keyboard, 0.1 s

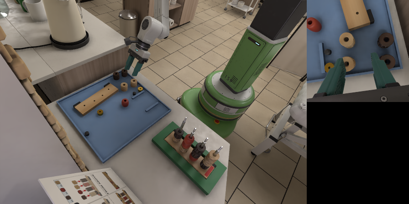R -50 562 660, -36 87 -34, -69 0 72, 48. Base. Camera 1366, 8 77 64, 99 -11 0

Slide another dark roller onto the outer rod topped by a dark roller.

> a10 f2 w12
